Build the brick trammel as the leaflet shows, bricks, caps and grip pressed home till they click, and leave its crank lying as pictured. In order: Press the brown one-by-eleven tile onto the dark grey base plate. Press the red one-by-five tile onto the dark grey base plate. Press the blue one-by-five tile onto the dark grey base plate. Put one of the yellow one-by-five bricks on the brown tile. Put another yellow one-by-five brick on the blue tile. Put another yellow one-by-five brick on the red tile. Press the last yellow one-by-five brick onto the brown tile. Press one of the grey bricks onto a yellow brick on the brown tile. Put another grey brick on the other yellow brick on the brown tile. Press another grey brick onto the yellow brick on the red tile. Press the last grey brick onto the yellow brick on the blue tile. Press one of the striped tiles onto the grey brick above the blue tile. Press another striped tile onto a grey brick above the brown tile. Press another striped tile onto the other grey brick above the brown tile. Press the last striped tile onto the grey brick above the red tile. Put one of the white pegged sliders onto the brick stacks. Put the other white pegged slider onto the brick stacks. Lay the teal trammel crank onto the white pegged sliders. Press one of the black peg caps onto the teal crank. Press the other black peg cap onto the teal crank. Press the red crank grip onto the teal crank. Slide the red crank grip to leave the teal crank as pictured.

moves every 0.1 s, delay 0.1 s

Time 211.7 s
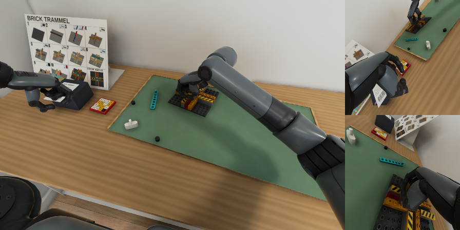C547 R513606370499600501424499565000t517540607i524551608m506543574r487540567e583577285 L406584336500600501436501423007t517470608i525437609m506457575r487460566e387513234

R502512500t503512493i499486491
Rt503513494m500500497r500500497
Rm500500497r500500497
Rm500500497r500500497
R502510500m500500497r500500497 L501500501
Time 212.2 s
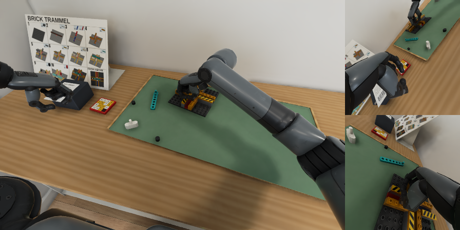C547 R513606370499600501424499565000t516541605i524549607m506544570r487540562e584578285 L406585336500600501436501423007t517470608i525437609m506457575r487460566e388513234

Rm500500497r500500497
R502509500t503512495
R501502500t503507497i500494496m500500501r500500501
R499494499t502497500i501505500m500500505r500500505
R494488497500503500500t501489502i501513502m500500506r500500507
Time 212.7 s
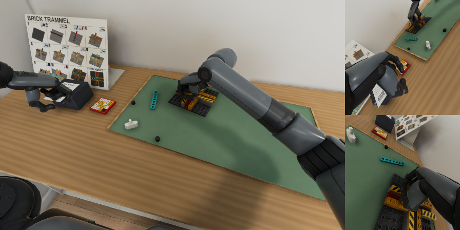C547 R513606370500600500424500566000t516541606i524549607m506543568r487540560e583577285 L406584336500600501436500423007t517470608i525437609m506457575r487460566e388513233

R486486492501507501500t501489502i501513502m500500506
R472490481501513501500r500500503
R459494473502519501500
R450497469503522501500
R446499466503524502500
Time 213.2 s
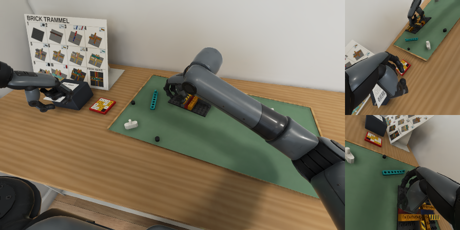C547 R498601361498600503442497581006t517530608i525562609m506543575r487540566e581579285 L406584336500600501436500423007t517470608i525437609m506457575r487460566e387513233

R444500465503525502500
R445500465503525501500e459497512
R448500468503523501500e458487514
R453500471503521500500e456486511
R465501478503516500500e464483509
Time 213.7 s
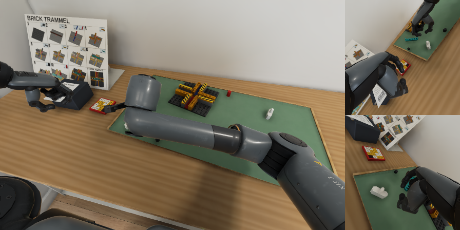C547 R469601342498600510483490598006t517530608i525563609m506543575r487540566e561580290 L406585336500600501436500423007t517470608i525437609m506457575r487460566e388513233

R478500486502510500500e478482507
R490500493e489489504
R497500498500501501500
hold
L500500500
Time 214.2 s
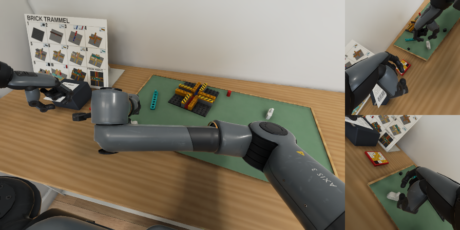C547 R460601337499599513496487599006t517530608i525563609m506543575r487540566e550574293 L406584336500600501436500423007t517470608i525437609m506457575r487460566e387513233

R501501500
R501505501500501500500
R500510501
R500511501
R500510500
R500508500
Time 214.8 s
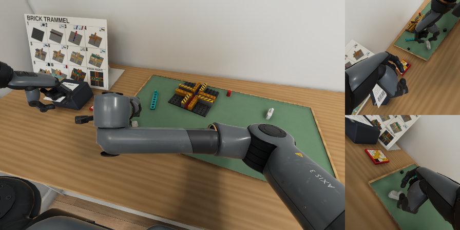C547 R460604337499599513497487599006t517530608i525563609m506543575r487540566e550576292 L406584336500600501436500423007t517470608i525437609m506457575r487460566e387513233

R500506500
hold
hold
hold
Rt500506500i500495500
hold
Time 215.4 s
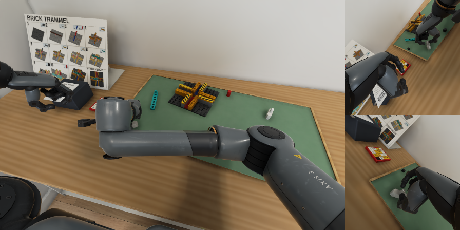C547 R460607337499599513497487599006t517530608i525563609m506543575r487540566e550577292 L406584336500600501436500423007t517470608i525437609m506457575r487460566e387513233

Ri500495500
Rt500503500i500495500
Ri500495500
Rt500499499i500498499
Rt501501498i500498497m500500498r500500498
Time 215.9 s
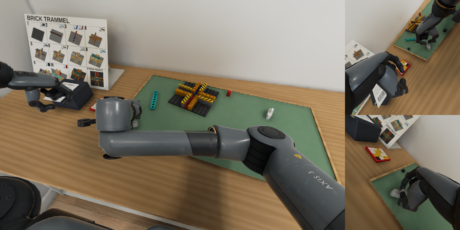C547 R460607337499599513497487599000t517535608i525556610m506543575r487540566e550577292 L406584336500600501436500423007t517470608i525437609m506457575r487460566e387513233

Ri500498497m500500497r500500497
Rt501505498i500496498
R500498500m500500497r500500497
R501492500t500504499m500500497r500500497
R502485501500498500500m500500497
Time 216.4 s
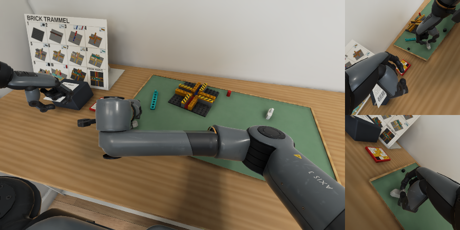C547 R460606337499599513497487599000t517535607i525555608m506543572r487540563e550577292 L406584336500600501436500423007t517470608i525437609m506457575r487460566e387513233

R511480506500494500500m500500497r500500497
R526476514500489500500m500500497
R540480523500485501500e547492499
R550490528500483501500t501503499m500501498r500501499e556495493
R555497531500482500500e556498487
